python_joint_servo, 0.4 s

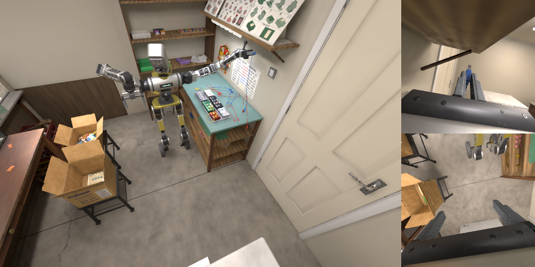R joints -16 134 38 99 -45 96 -147, 370 -283 1192, 0 0 -100, 0 100 0, 110. L joints 92 105 -45 62 -36 49 -54, 309 709 1405, 95 1 32, 1 -100 0, 11. Torso joints 397. Base. Camera 1380 -213 1882, -62 27 -73, 38 92 2
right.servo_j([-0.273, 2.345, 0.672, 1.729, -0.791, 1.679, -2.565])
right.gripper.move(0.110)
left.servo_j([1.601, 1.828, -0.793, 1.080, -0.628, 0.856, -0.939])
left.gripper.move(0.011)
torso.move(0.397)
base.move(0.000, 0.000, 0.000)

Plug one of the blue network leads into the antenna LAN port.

left.gripper.move(0.000)
